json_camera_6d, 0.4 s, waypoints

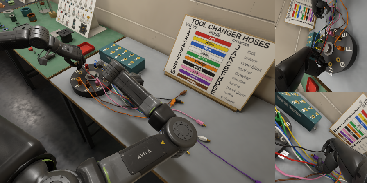R -31 -2 818, -1 68 73, 63 -57 54, 14, tips 17 26 107, 17 68 108, 6 43 74, -10 40 66, -21 39 59. L -306 -134 881, -6 39 92, -100 2 -7, 8, tips 15 -32 124, 24 -54 125, 6 -55 126, -10 -43 56, -22 -41 51. Base. Camera 645, 0 -68 -73
{"right": {"position": [-0.031, -0.002, 0.818], "rotation": [-0.780, -0.460, 0.424, 0.625, -0.566, 0.537], "gripper": 0.014, "thumb": [0.017, 0.026, 0.107], "index": [0.017, 0.068, 0.108], "middle": [0.006, 0.043, 0.074], "ring": [-0.010, 0.040, 0.066], "little": [-0.021, 0.039, 0.059]}, "left": {"position": [-0.306, -0.134, 0.881], "rotation": [0.050, 0.922, -0.385, -0.997, 0.024, -0.074], "gripper": 0.008, "thumb": [0.015, -0.032, 0.124], "index": [0.024, -0.054, 0.125], "middle": [0.006, -0.055, 0.126], "ring": [-0.010, -0.043, 0.056], "little": [-0.022, -0.041, 0.051]}, "base": [0.000, 0.000, 0.000]}

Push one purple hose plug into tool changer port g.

{"right": {"position": [-0.030, 0.005, 0.825], "rotation": [-0.781, -0.459, 0.424, 0.625, -0.568, 0.535], "gripper": 0.015, "thumb": [0.017, 0.026, 0.106], "index": [0.017, 0.068, 0.108], "middle": [0.006, 0.043, 0.075], "ring": [-0.010, 0.040, 0.065], "little": [-0.021, 0.039, 0.060]}, "left": {"position": [-0.306, -0.134, 0.880], "rotation": [0.052, 0.922, -0.383, -0.997, 0.026, -0.073], "gripper": 0.000, "thumb": [0.017, -0.050, 0.118], "index": [0.022, -0.046, 0.122], "middle": [0.006, -0.045, 0.121], "ring": [-0.010, -0.043, 0.056], "little": [-0.021, -0.041, 0.051]}, "base": [0.000, 0.000, 0.001]}
